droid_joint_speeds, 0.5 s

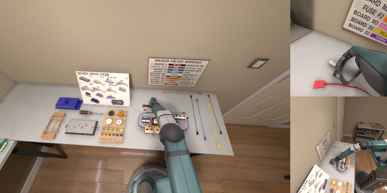R joints -88 89 53 -3 30, 56 725 -3, -29 14 -95, 43 90 0, 0, tips 18 39 107, 19 49 108, 6 45 63. Torso joints 813. Base. Head 82 58. Camera -50 241 931, 7 52 -85, 99 -14 0

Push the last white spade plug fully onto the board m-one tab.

[0.00, 0.00, 0.00, 0.00, 0.00, 0.95, -0.006, -0.057, 0.031, -0.013, 0.062, 0.034, 0.000, -0.003, 0.021, 0.000, 0.000, 0.000, 0.000, 0.00, 0.00]
